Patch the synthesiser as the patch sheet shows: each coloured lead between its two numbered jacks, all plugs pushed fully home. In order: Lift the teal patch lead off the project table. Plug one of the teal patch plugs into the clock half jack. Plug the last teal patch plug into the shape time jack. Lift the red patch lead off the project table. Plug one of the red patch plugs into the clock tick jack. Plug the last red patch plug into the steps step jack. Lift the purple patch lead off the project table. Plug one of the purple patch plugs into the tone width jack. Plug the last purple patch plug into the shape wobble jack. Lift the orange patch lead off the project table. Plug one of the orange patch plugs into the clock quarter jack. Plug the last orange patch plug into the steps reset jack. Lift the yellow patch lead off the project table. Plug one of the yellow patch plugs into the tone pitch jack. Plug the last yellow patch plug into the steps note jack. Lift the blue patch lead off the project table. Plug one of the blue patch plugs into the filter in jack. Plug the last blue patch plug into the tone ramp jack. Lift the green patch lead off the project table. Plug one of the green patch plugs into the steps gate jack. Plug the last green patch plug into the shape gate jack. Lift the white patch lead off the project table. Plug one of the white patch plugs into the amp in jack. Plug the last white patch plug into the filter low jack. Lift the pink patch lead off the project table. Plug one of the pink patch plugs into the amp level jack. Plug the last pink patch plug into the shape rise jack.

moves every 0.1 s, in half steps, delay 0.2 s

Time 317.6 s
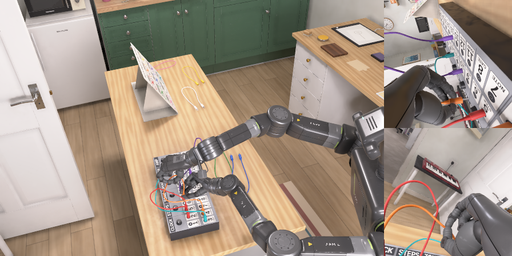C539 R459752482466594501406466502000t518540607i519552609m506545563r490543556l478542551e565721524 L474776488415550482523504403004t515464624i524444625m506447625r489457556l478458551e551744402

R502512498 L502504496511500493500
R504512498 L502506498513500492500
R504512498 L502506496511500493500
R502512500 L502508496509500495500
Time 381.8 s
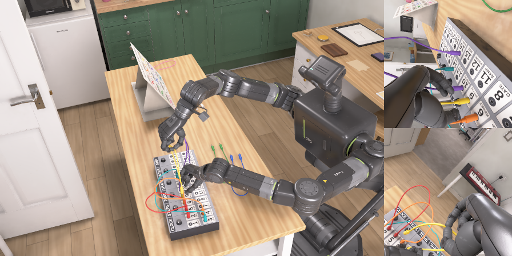C539 R468722493500600500412500452000t518540606i519552608m507545562r490543556l478542551e522705570 L476774496441580486523500403028t516474625i523433625m507429625r490459564l478461559e578739448

Lr500501501
hold
L503502499
hold
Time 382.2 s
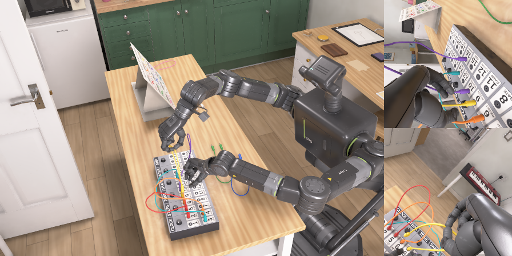C539 R468722493500600500412500452000t518540606i519552608m507545562r490543556l478542551e522705570 L480768497441580486523500403024t515473624i523434625m507433626r490459566l478461559e580735445

hold
L504502500
L508502502
L512502502
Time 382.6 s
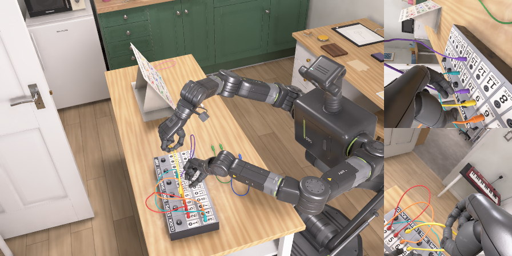C539 R468722493500600500412500452000t518540606i519552608m507545562r490543556l478542551e521705570 L480768497441580486523500403024t515473624i523434625m507434626r490460566l478461559e580735445

L514500503
L516500504
L514502503
L515502501
